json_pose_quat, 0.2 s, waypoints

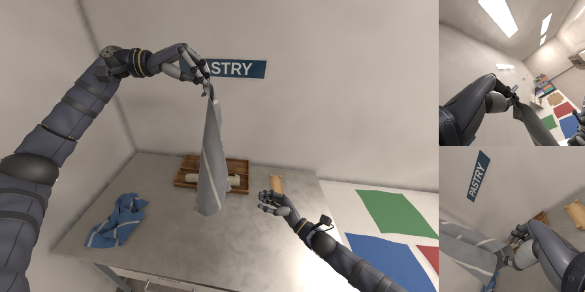R 535 -87 1116, 11 99 0, 99 -11 0, 35, tips 15 22 124, 21 72 125, 4 72 125, -13 72 122, -27 74 109. L 548 114 1529, 3 -79 -61, -2 61 -79, 0, tips 13 -51 122, 23 -50 126, 4 -49 125, -13 -47 122, -28 -49 109. Base. Head 9 37. Camera 136 13 1655, 79 12 -60, 15 -99 0
{"right": {"position": [0.535, -0.087, 1.116], "rotation": [0.472, -0.528, -0.470, -0.527], "gripper": 0.035, "thumb": [0.015, 0.022, 0.124], "index": [0.021, 0.072, 0.125], "middle": [0.004, 0.072, 0.125], "ring": [-0.013, 0.072, 0.122], "little": [-0.027, 0.074, 0.109]}, "left": {"position": [0.548, 0.114, 1.529], "rotation": [0.010, -0.018, 0.898, -0.440], "gripper": 0.000, "thumb": [0.013, -0.051, 0.122], "index": [0.023, -0.050, 0.126], "middle": [0.004, -0.049, 0.125], "ring": [-0.013, -0.047, 0.122], "little": [-0.028, -0.049, 0.109]}, "base": [0.000, 0.000, 0.000], "head": [0.149, 0.648]}

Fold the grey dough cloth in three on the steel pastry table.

{"right": {"position": [0.536, -0.081, 1.108], "rotation": [0.479, -0.522, -0.477, -0.520], "thumb": [0.015, 0.021, 0.125], "index": [0.021, 0.071, 0.125]}, "left": {"position": [0.547, 0.113, 1.530], "rotation": [-0.019, 0.041, 0.897, -0.440], "thumb": [0.018, -0.073, 0.110], "index": [0.019, -0.032, 0.117], "middle": [0.005, -0.041, 0.121], "little": [-0.028, -0.050, 0.109]}}
